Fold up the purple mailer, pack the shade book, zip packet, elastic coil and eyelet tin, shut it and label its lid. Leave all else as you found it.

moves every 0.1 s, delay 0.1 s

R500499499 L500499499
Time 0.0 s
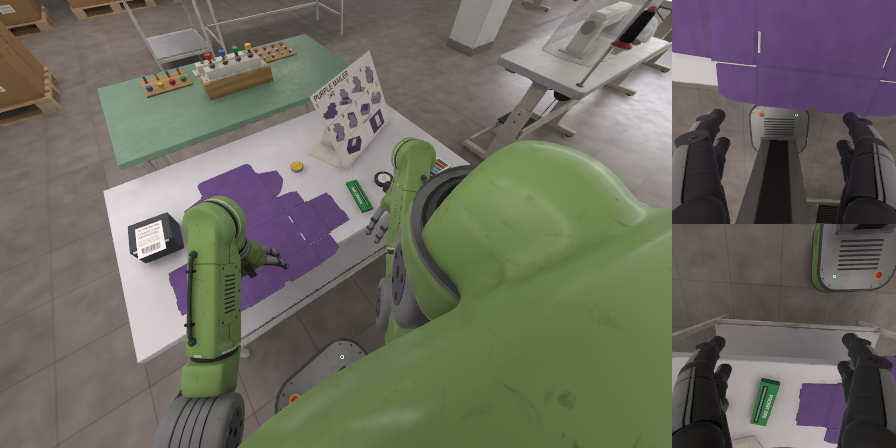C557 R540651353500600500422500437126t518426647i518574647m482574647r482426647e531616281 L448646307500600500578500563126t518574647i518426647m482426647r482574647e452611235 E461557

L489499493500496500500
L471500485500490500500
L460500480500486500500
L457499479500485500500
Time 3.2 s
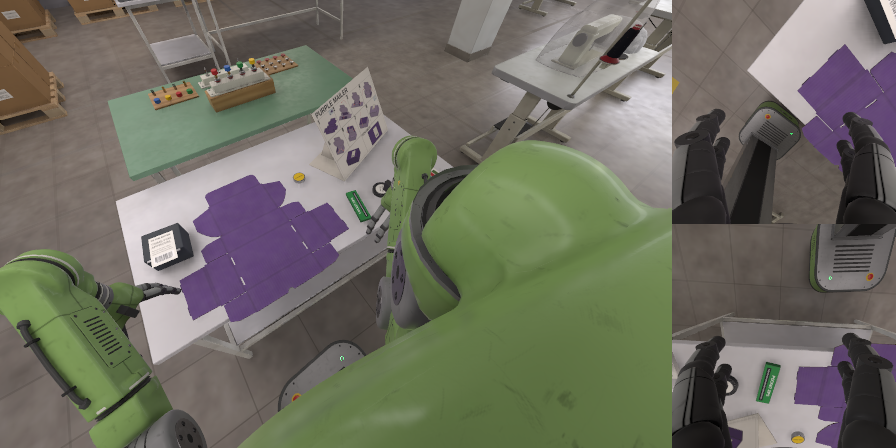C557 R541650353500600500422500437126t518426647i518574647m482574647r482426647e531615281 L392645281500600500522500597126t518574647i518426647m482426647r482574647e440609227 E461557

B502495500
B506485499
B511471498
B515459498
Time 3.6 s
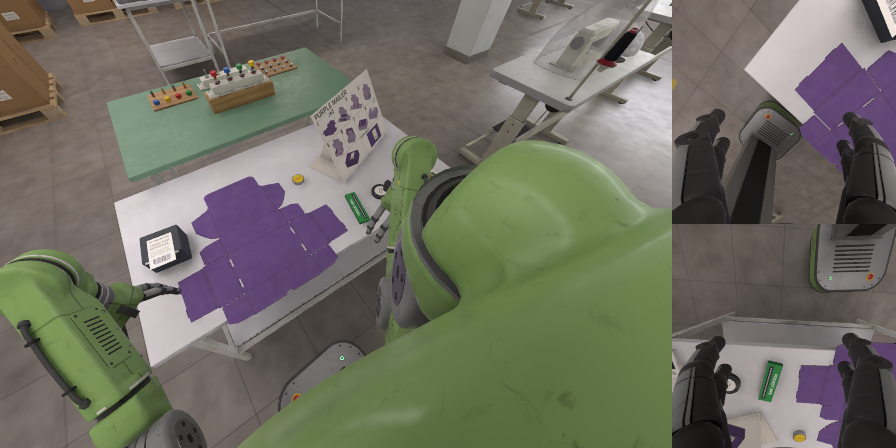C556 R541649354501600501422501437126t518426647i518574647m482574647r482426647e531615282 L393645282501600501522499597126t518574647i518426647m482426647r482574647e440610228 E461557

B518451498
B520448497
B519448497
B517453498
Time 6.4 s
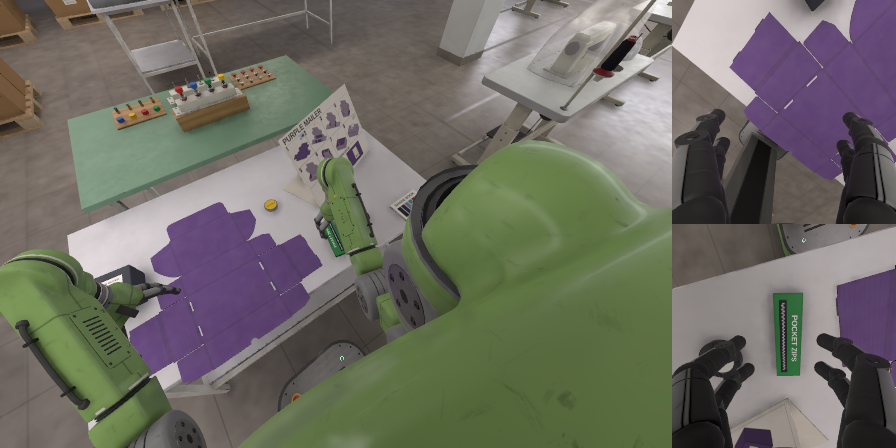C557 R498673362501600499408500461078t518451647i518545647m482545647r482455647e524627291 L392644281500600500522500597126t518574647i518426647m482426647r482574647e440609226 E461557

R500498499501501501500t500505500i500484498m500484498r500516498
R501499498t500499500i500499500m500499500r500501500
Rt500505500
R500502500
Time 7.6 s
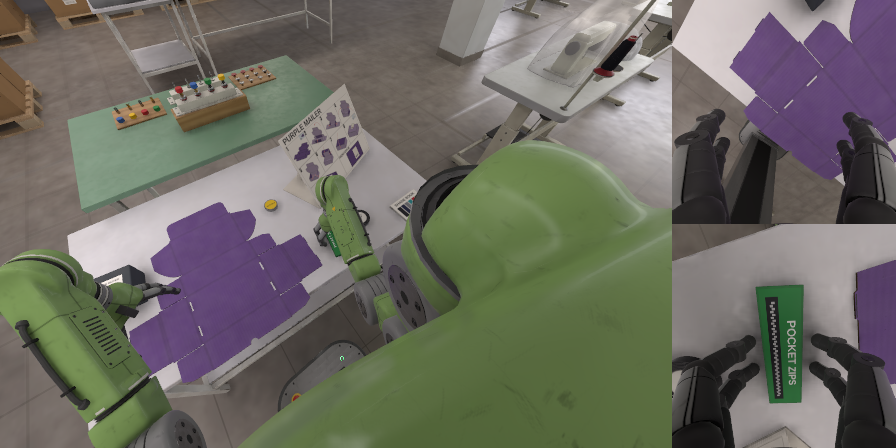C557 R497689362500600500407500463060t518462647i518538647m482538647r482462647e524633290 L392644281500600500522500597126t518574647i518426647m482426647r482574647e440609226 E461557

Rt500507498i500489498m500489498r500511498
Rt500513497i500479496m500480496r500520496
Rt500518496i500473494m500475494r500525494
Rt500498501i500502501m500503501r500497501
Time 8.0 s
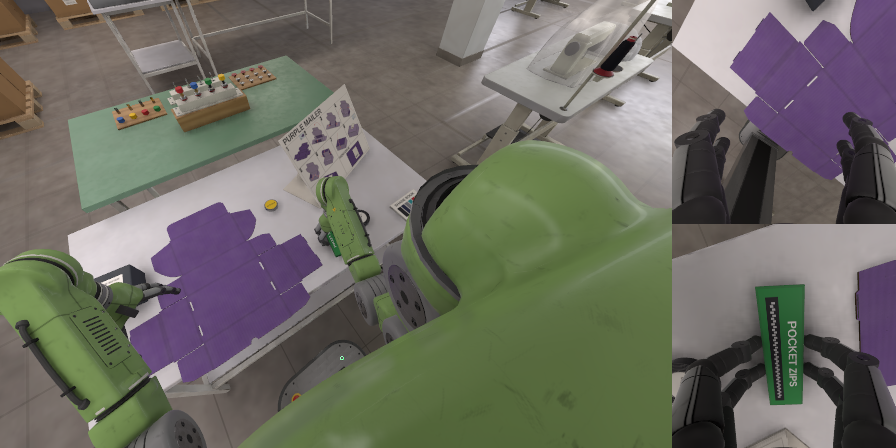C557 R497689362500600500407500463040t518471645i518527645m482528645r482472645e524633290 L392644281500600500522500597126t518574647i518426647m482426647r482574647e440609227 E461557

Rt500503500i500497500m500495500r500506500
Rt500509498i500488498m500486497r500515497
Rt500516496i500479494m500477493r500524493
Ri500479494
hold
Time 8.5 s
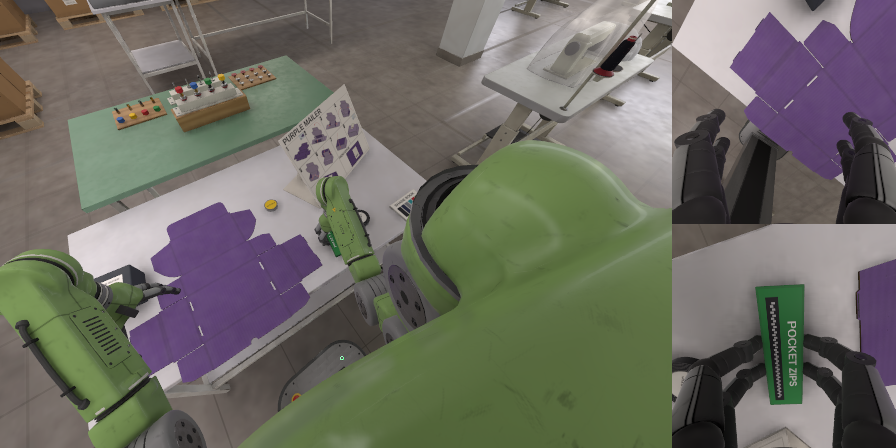C557 R497689362500600501407500463039t518472646i518527645m482528645r482473646e524633290 L392644281500600500522500597126t518574647i518426647m482426647r482574647e440609227 E461557

hold
R501490499
R502478500
R505473507
R511476514500499500500
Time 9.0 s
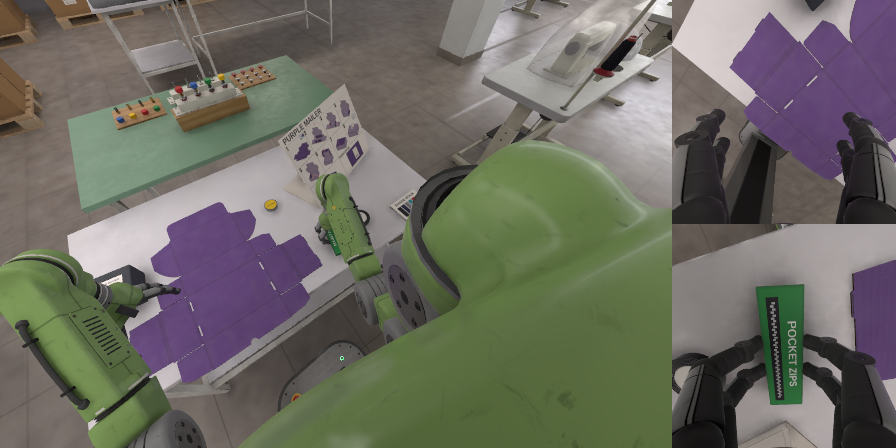C557 R497685362500600501407500463039t518472646i518527645m482528645r482473646e524632290 L392644281500600500522500597126t518574647i518426647m482426647r482574647e440609226 E461557

R520484527
R527493538499499500500
R530497545500499500500
R531498545500498500500
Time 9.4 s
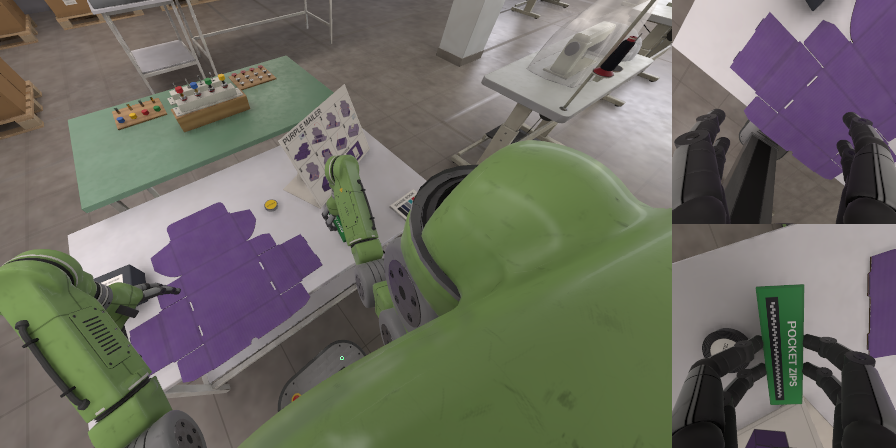C557 R505678374500600500408500462039t518472646i518527645m482528645r482473646e523628300 L392644281500600500522500597126t518574647i518426647m482426647r482574647e440609227 E461557

R531497544
R530497543501499499500
R530497543502499499500
R530497543
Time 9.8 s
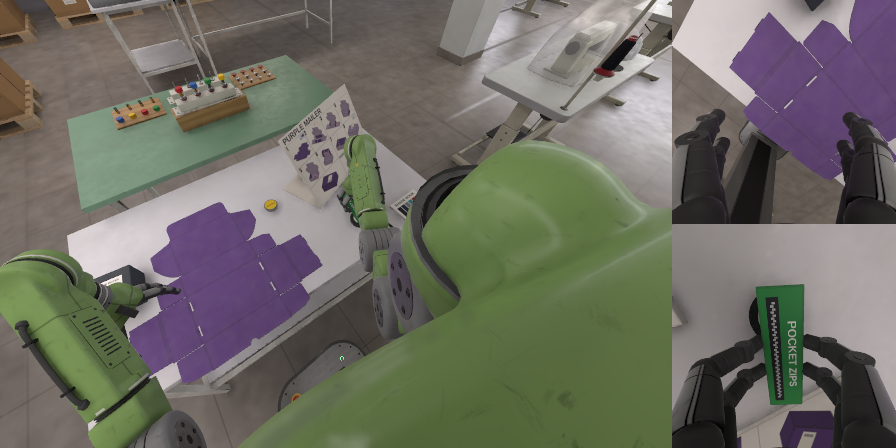C557 R519677395500600499408500460039t518472646i518527645m482528645r482473646e526620321 L392644281500600500522500597126t518574647i518426647m482426647r482574647e440609226 E461557

R529501542501499500500
R526507538501498500500
R517517524
R508524510
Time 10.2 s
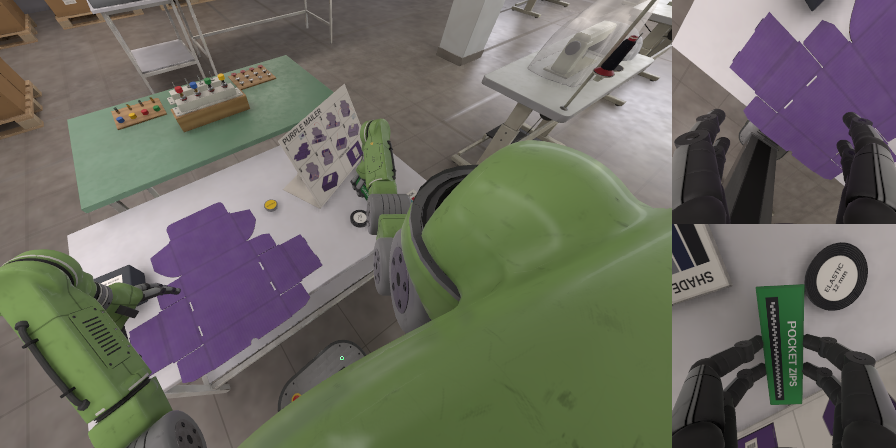C557 R530679411500600499409499458039t518472646i518527645m482527645r482473646e530612334 L392644280500600500522500597126t518574647i518426647m482426647r482574647e440609226 E461557

R502521501
R499513499
R498508498
R499505499
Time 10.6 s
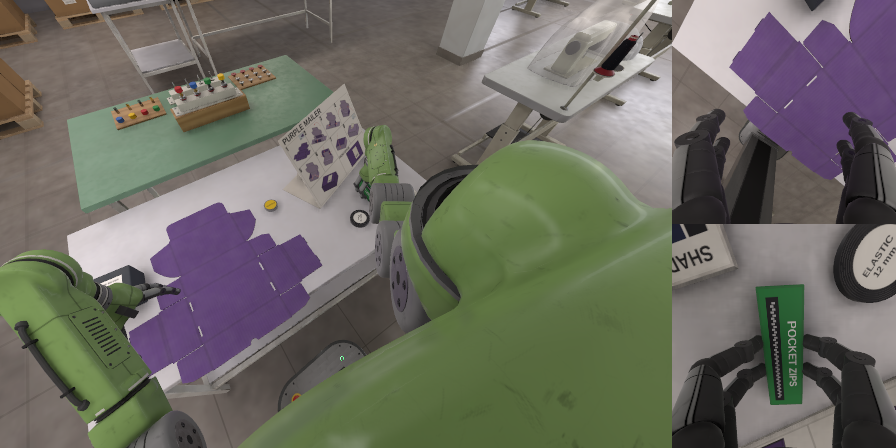C557 R532688414500600499409500458039t518472646i518527645m482527645r482473646e531611338 L392644280500600500522500597126t518574647i518426647m482426647r482574647e440609226 E461557

hold
hold
hold
Rt500507498i500489497m500489497r500511497
Rt500501500i500499500m500499500r500501500
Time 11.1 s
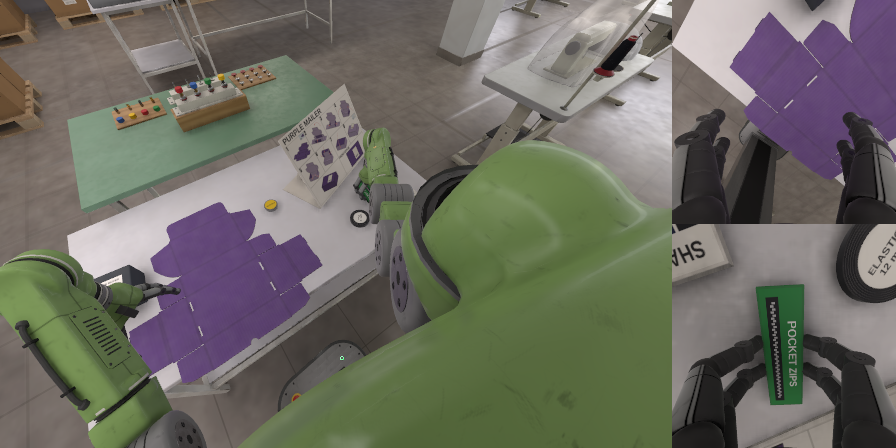C557 R532689414500600500409500458042t518470646i518528646m482529646r482471646e531611338 L392644281500600500522500597126t518574647i518426647m482426647r482574647e440609226 E461557

Rt500499500i500501500m500501500r500499500
R500500498t500499500i500501500m500501500r500499500
Rt500498500i500502500m500502500r500498500
Rt500498500i500502500m500502500r500498500
Rt500493500i500508500m500507500r500492500
Ri500509501m500509501r500491501
Ri500510501m500509501r500490501
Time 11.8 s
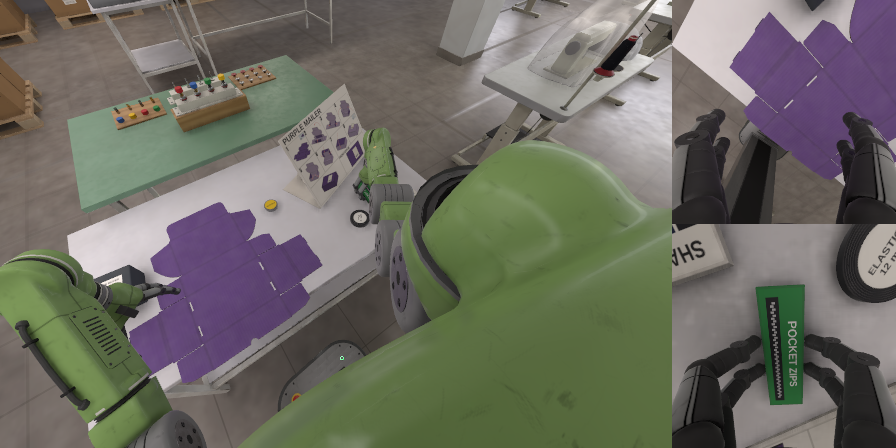C557 R532689414500600500409500458054t518464646i518534646m482534646r482466646e531611338 L392644281500600500522500597126t518574647i518426647m482426647r482574647e440609226 E461557

Rt500499501i500508501m500507501r500492501
R500497498m500505501
R500490498
R500477499i500499500m500499500r500501500
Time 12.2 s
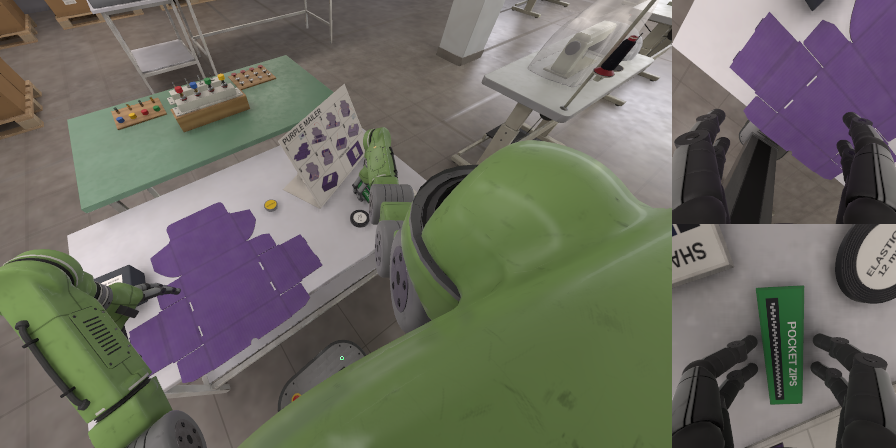C557 R532688414500600500409500458062t518463647i518541647m482541647r482459647e531611338 L392644281500600500522500597126t518574647i518426647m482426647r482574647e440609226 E461557

R500463499i500496500m500497500r500503500
R499464498m500496500r500504500
R499481498
R500495498
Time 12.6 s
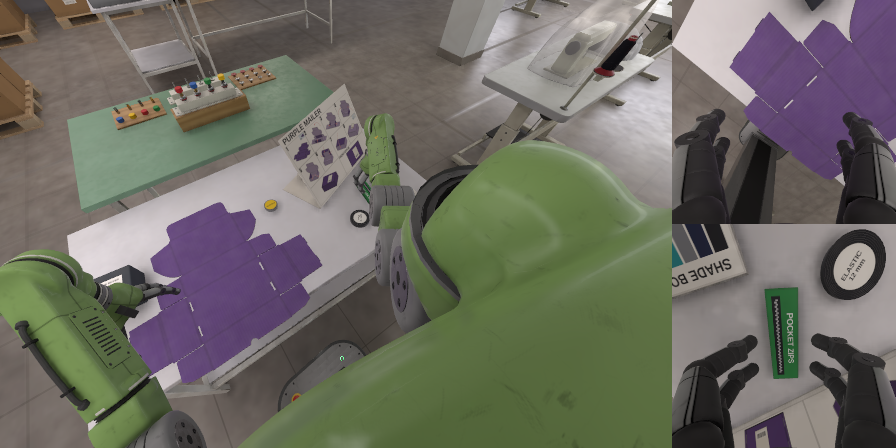C557 R532676414500600501409500458059t518463647i518538647m482538647r482461647e531610336 L392644280500600500522500597126t518574647i518426647m482426647r482574647e440609226 E461557

hold
hold
hold
hold
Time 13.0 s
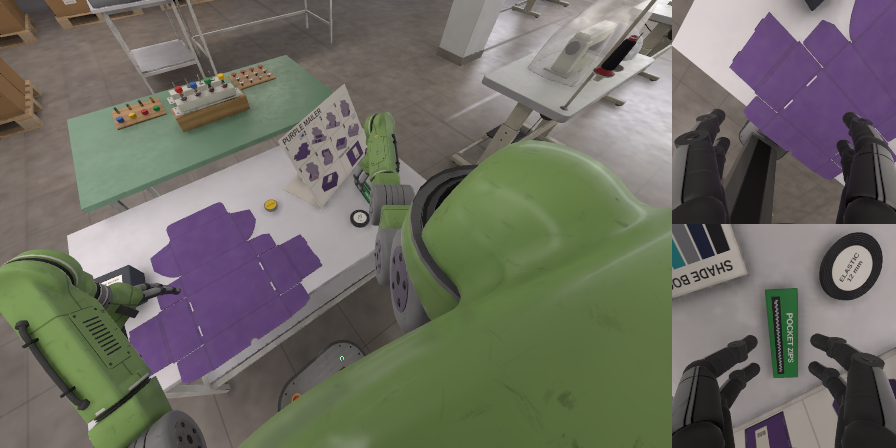C557 R532675414500600500409500458059t518463647i518538647m482537647r482462647e531610336 L392644280500600500522500597126t518574647i518426647m482426647r482574647e440609226 E461557

R500497498
R500497498
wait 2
E502500
E519498
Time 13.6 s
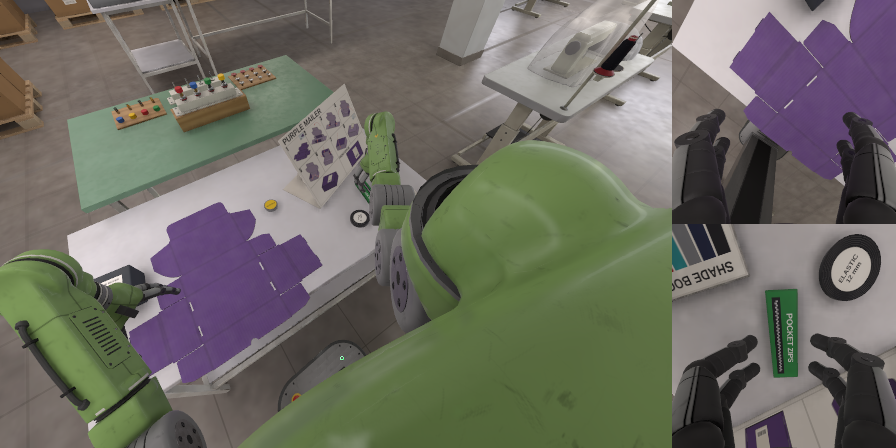C557 R532675414500600500409500458059t518463647i518538647m482537647r482462647e531610336 L392644280500600500522500597126t518574647i518426647m482426647r482574647e440609226 E461557

E548494
E580490
E600488
E601488
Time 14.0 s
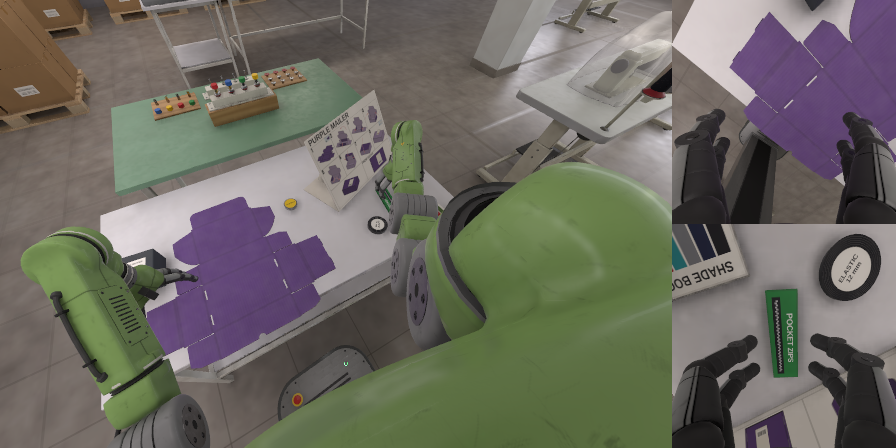C556 R561675406500600500404500473059t518463647i518538647m482537647r482462647e547610329 L401645297500600500538500593126t518574647i518426647m482426647r482574647e439609235 E470556

E580491
hold
hold
hold
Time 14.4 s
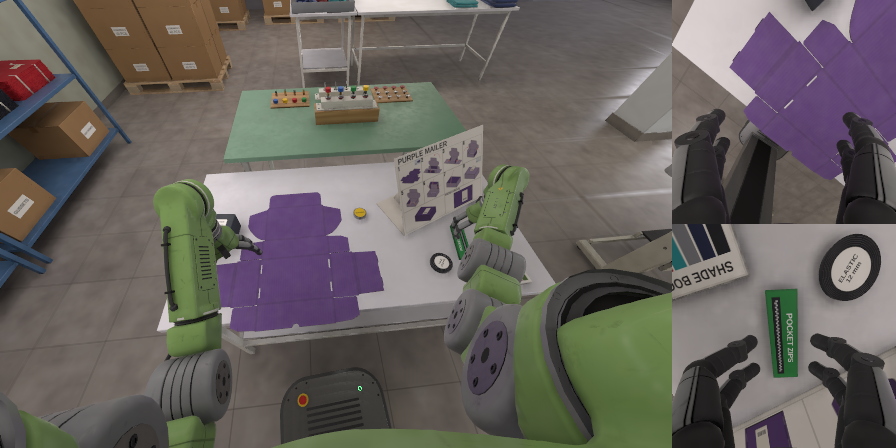C553 R621676370500600500401500511059t518463647i518538647m482537647r482462647e580611304 L432645328500600500569500572126t518574647i518426647m482426647r482574647e444610256 E492553

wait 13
Rt500499500i500501500m500501500r500499500
Rt500491502i500508502m500508502r500492502
Rt500481503i500521503m500521503r500479503
Rt500470500i500530500m500531500r500470500
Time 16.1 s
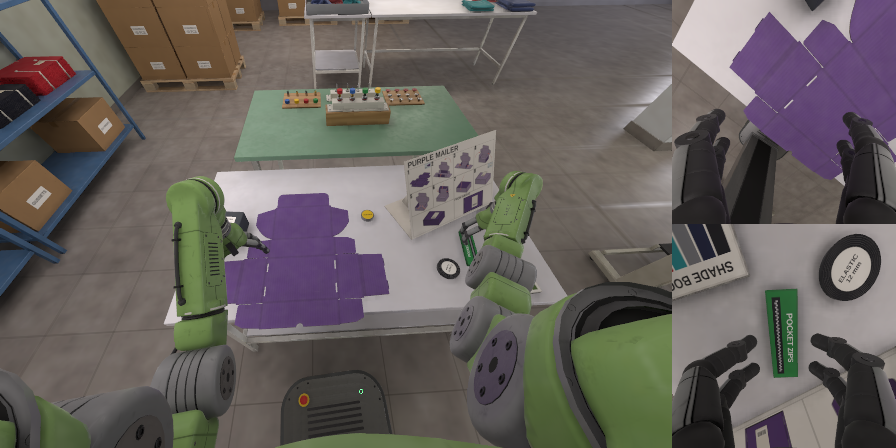C553 R622676368500600500401500512063t518461647i518540647m482539648r482460647e580611303 L433645328500600500570500571126t518574647i518426647m482426647r482574647e445610257 E493553

Rt500474498i500528498m500528497r500472498
Rr500483497
Rt500491498
hold
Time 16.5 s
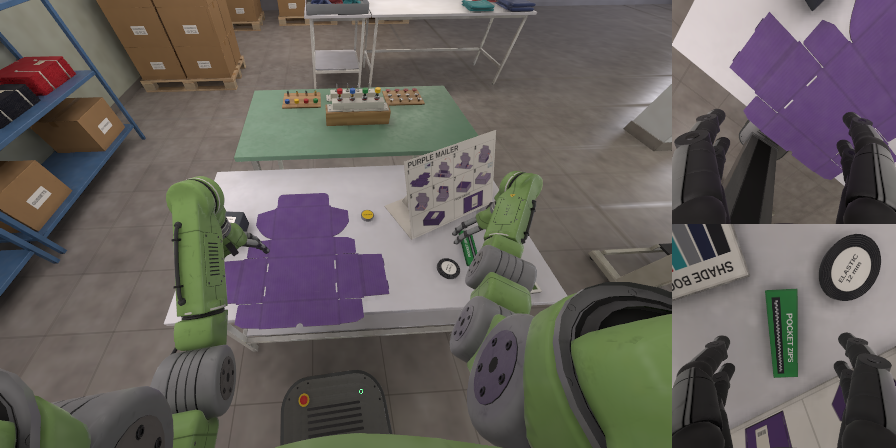C553 R622676368500600500401500512126t518429647i518572647m482571647r482428647e580611303 L433645328500600500570500571126t518574647i518426647m482426647r482574647e445610257 E493553

Rt500498500m500501500
hold
R504496502501497496500t500506500i500495500m500495500r500504500 L491500500501500502500t500495500i500505500m500505500r500495500
R517489511504490488500r500505500 L471502502502502507500
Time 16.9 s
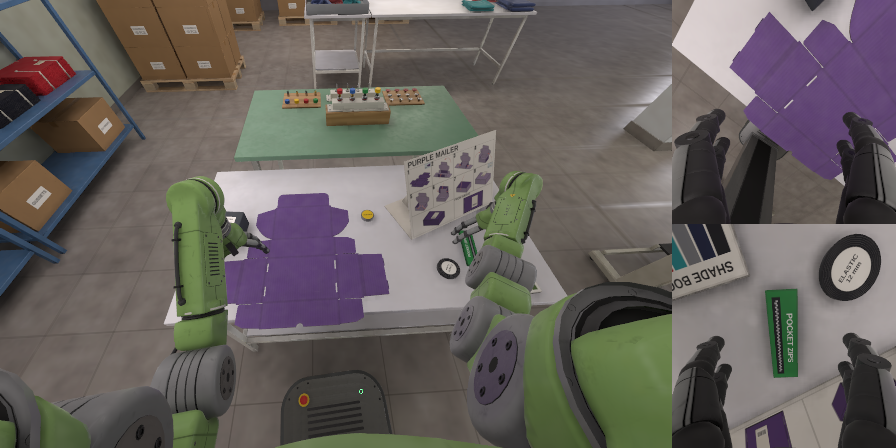C553 R622676368500600500401500512126t518425647i518574647m482574646r482426647e580611303 L433645328500600500570500571126t518574647i518426647m482426647r482574647e445610257 E493553

R528482520506485481500m500495500 L454503504502503511500t500495500i500505500m500505500r500495500
R532478525506482478500t500503500i500496500m500496500r500504500 L447503505503503514500t500497500i500504500m500504500r500496500
R531475528505481476500t500500501i500499500m500498500r500501500 L445501507504503515500t500499501i500504501m500504501r500496501
R529472530505482476500t500506501i500490502m500490502r500510502 L445499508505503516500t500488503i500520504m500520504r500480504
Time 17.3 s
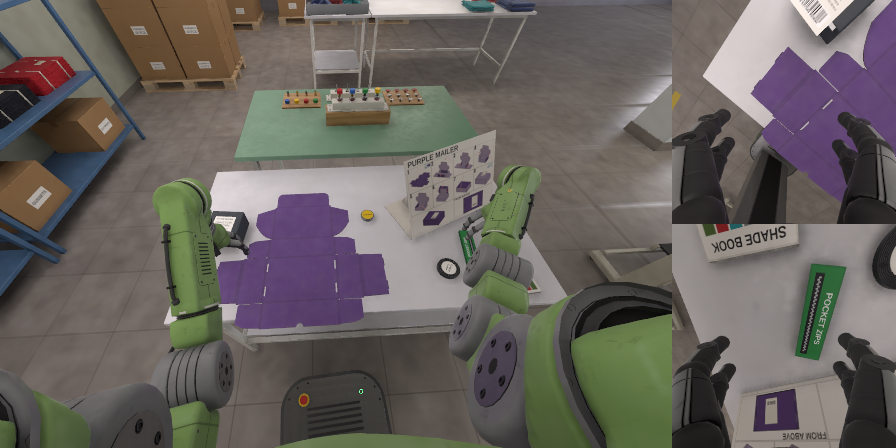C553 R634670376522597509403523493121t518431647i518568647m482567647r482432647e579611304 L416647330486599503572508569119t518568647i518433647m482433647r482568647e443613259 E493553

R526469532506482475500t500502500i500499500m500500499r500501500 L445497508505503516500t500499500i500500499m500500499r500500499
R524464534506481474500t500504501i500493502m500492502r500507502 L444495507506502517500t500493501i500512501m500512501r500488501
R519460534505480474500t500498499i500503499m500504499r500497499 L443492507506502518500t500505498i500491497m500491497r500509497
R514456535504480473500t500499499 L442488508506503519500
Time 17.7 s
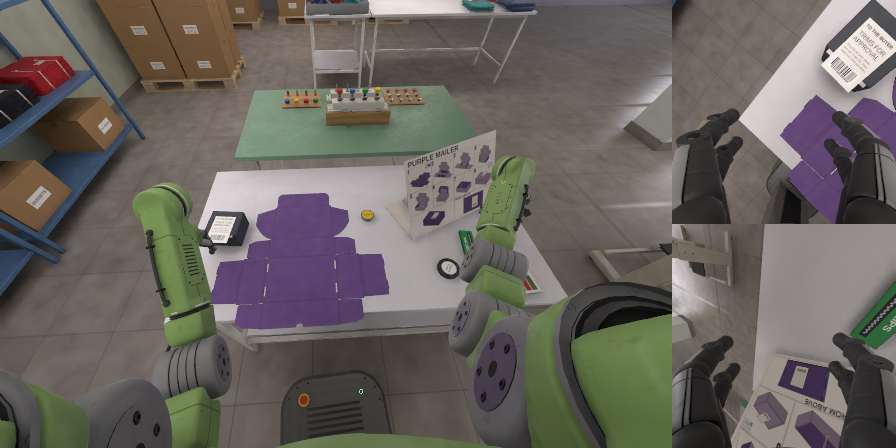C553 R647655392553580528426560469111t518435648i518562648m482561648r482438648e577609307 L389645335462592512571521567102t518561648i518443648m482443648r482557648e438619262 E493553

R509453536504481472500i500504498r500496498 L442485508507503521500
R503450537504481471500 L442481506507503522500
R497448537503480470500 L442476505506503523500
R489447536503479469500 L442470504506503525500i500499500m500499500r500501500
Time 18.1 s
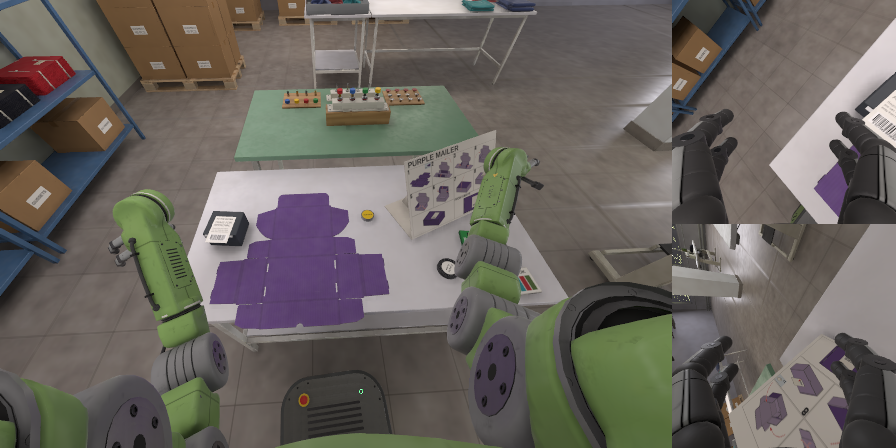C553 R651637407568557546461582457115t518434647i518566647m482565647r482435647e575609309 L367639338441578520567534566115t518566647i518435646m482435646r482565646e435622263 E493553

R481447536502479468500 L444465503505504528500
R473448534502479467500 L447459502504506530500
R465449533501479466500 L451453503503507532500
R457453531501479466500 L459447504501508535500
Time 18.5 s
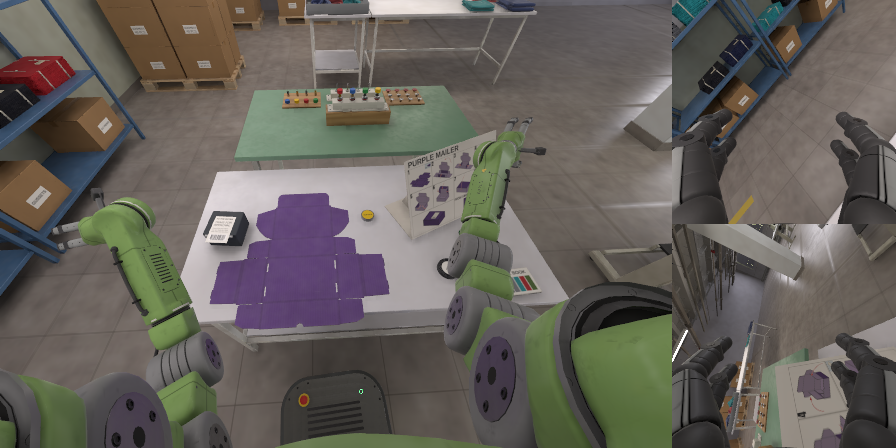C553 R644613424569523569515588455116t518434647i518566647m482566647r482434646e572610310 L342624341417549528554554565116t518566647i518434646m482434646r482566646e432625263 E493553

R448455529501479465500 L469443506499510537500
R441462525500479465500 L481445510496512538500
R435468522499479465500 L493448514493514538500
R431476517499479465500 L506456519490515536500
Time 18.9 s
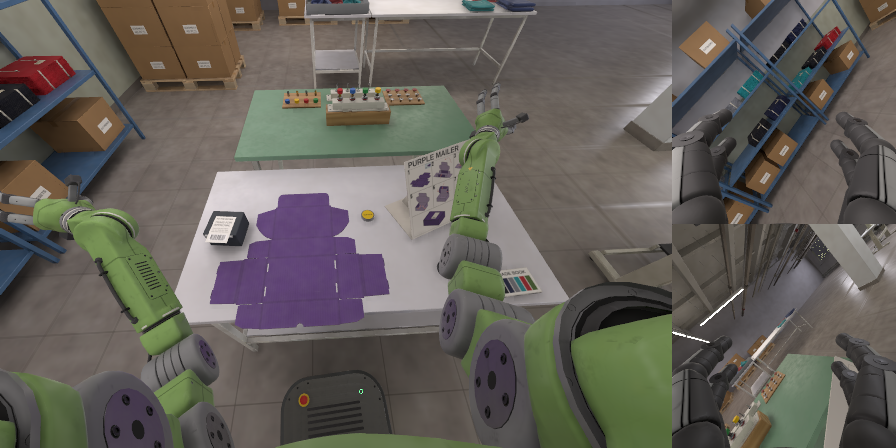C553 R623594438549493587567566467116t518434647i518566646m482566647r482434646e567610310 L328600344409504540528577557116t518566647i518434646m482434646r482566646e429627262 E493553

R432483512499480468500 L514466522488515532500
R443492506499484474500e492474498 L519479521488514526500e498497499
R453498503499487479500 L520490518489512520500
R458501502499488481500 L520495517490511518500
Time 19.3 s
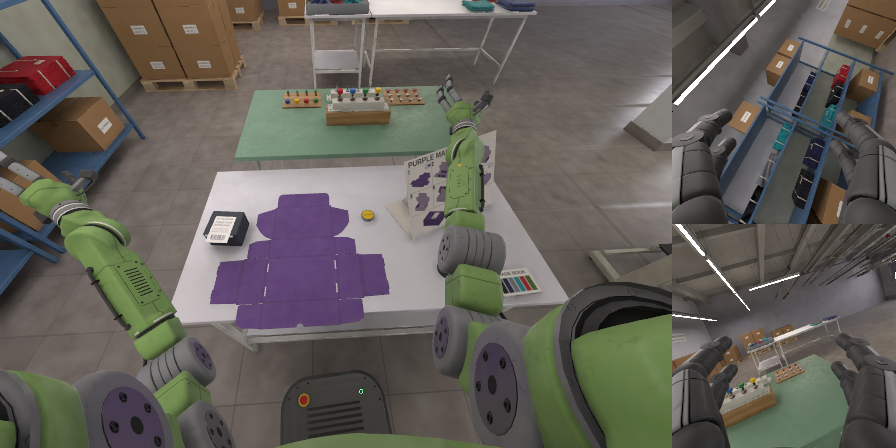C553 R594586444518479596595527488116t518434647i518566646m482566647r482434646e563600309 L333585354425474560500592540116t518566647i518434646m482434646r482566646e428627261 E493553

R456502501499487481500 L522497518489511517500
R452507499498487479500 L527503519487513517500
R450510496498487478500e493503498 L532510520484514518500e503463495
R445514494497485476500e493508498 L537519522481516519500e501486498
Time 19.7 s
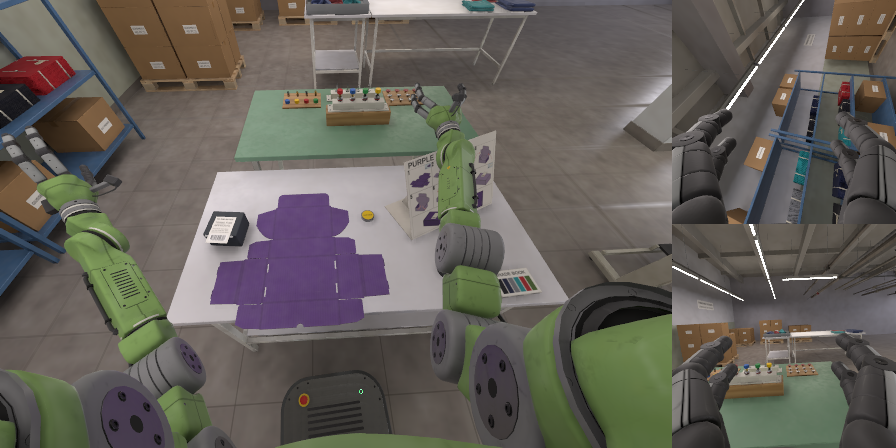C553 R574588445495480598600498505116t518434647i518566646m482566647r482434646e560597308 L343584363443468576481595525116t518566647i518434646m482434646r482566646e430610258 E493553

R436523490496482472500e491506498 L542532525476519520500e500495500
R433530486496481468500 L546543524472520520500e500501500
R435538481496480467500e490506496 L546553518471520518500e500507500
R440542476496480468500 L544557510471520516500
